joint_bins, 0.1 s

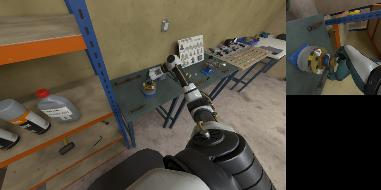R joints 31 48 86 89 -84 -105, 553 -406 146, 65 5 -76, -9 100 0, 22, tips 17 21 107, 17 72 108, 7 43 74, -10 40 66, -21 40 59. Torso joints 360. Base. Head -31 46. Camera 74 -48 611, 57 -36 -73, -52 -85 1

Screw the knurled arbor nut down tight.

138 124 114 128 114 111 57 128 128 128 128 128 128 128 128 128 128 128 128 128 128 128 128 128 128 128 128 128
